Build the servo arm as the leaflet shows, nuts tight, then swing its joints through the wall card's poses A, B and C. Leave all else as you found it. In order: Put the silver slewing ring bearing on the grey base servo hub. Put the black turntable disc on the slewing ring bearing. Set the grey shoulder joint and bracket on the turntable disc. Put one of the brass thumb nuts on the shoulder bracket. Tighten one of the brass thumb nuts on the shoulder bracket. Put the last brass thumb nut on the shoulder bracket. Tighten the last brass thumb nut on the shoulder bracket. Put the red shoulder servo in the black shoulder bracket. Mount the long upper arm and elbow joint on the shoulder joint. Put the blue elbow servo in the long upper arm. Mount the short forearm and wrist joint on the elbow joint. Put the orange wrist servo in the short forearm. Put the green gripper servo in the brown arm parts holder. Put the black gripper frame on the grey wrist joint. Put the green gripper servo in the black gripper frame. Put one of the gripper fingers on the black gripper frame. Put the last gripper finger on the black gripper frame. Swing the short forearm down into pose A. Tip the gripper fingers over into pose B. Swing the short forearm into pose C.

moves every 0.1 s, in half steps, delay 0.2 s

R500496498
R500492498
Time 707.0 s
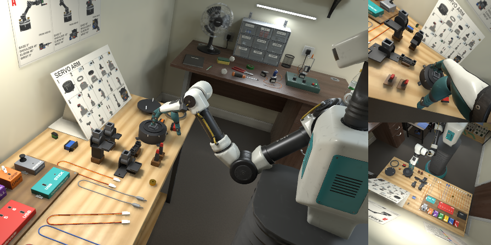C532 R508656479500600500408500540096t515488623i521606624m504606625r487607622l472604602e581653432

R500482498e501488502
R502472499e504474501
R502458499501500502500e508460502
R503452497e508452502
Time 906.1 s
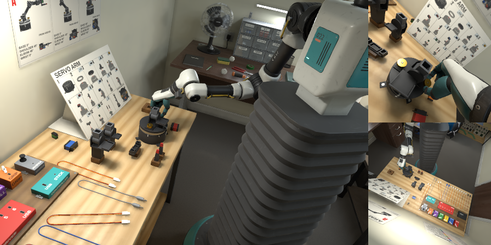C532 R498662512499600503402498519013t515527624i515565626m507544569r490541563l479541556e602611516

Rt487504500i512496500
Rt487507500i513493500
Rt492508500i508492500
Rt501509500i500491499
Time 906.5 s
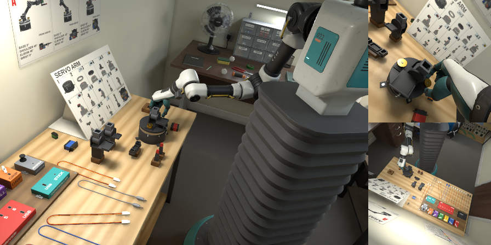C532 R498662512499600503402498519013t505527624i525565626m507544569r490541563l479541556e602611516

Rt508512499i494488497
Rt510512498i493487495
Rt511507499i495491497
Ri495492497
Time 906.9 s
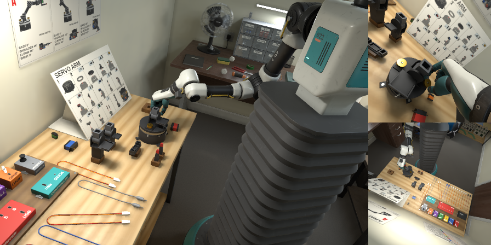C532 R498662512499600503402498519001t502535624i528557625m507544569r490541563l479541556e602611516

Rt511507498i494492496
Rt512508498i494492496
Rt512509497i494491495
Rt513510497i495490496
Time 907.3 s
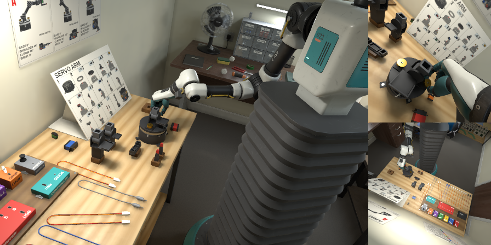C532 R498662512499600503402498519004t504533624i525559625m507544569r490541563l479541556e602611516

Ri495490496
Rt511512496i496489496
hold
Rt504499500i498502500
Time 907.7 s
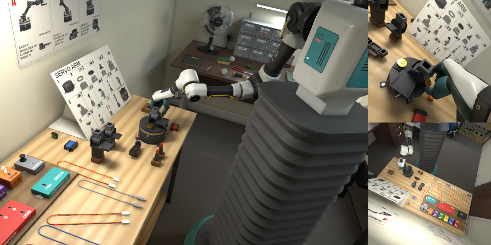C532 R498662512499600503402498519009t510529624i518562625m507544569r490541563l479541556e602611516

Rt502496500i500505500
Rt500496500
Rt494498500i505502500
Rt489502500i511498500
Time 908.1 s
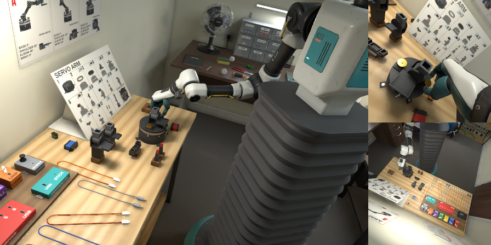C532 R498662512499600503402498519014t515526624i516565625m507544569r490541563l479541556e602611516

Rt486506500i513494500
Rt490508500i510492500
Rt497508500i503492499
Rt505511499i496490498
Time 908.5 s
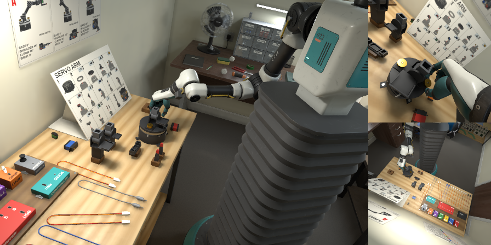C532 R498662512499600503402498519010t502528624i528563625m507544569r490541563l479541556e602611516

Rt510512498i493487496
Rt511508499i494491497
hold
Rt511507499
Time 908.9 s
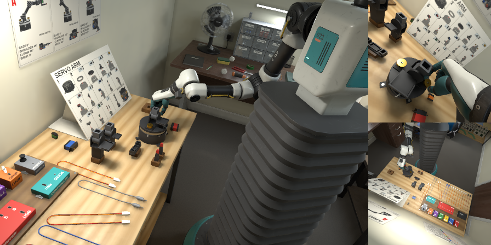C532 R498662512499600503402498519001t502535624i527557625m507544569r490541563l479541556e602611516

Rt512508498i495492496
Rt512508497i494492496
Rt513509497i494491496
Rt512510497i494490496
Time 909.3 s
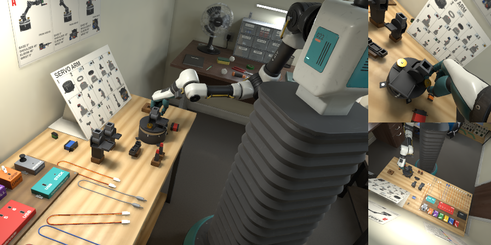C532 R498662512499600503402498519005t505532624i524560625m507544569r490541563l479541556e602611516

Rt512512497
Rt510513496
Rt504500500i498501500
Rt502497500i499504500
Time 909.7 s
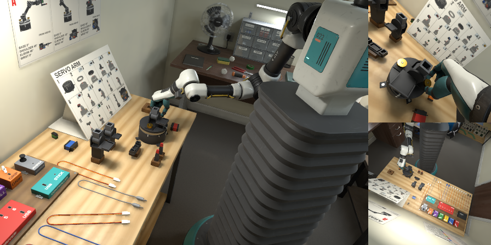C532 R498662512499600503402498519009t512529625i517562625m507544569r490541563l479541556e602611516

Rt501496500i499505500
Rt497497499i502503499
Rt491500500i508500500
Rt487504500i513495500
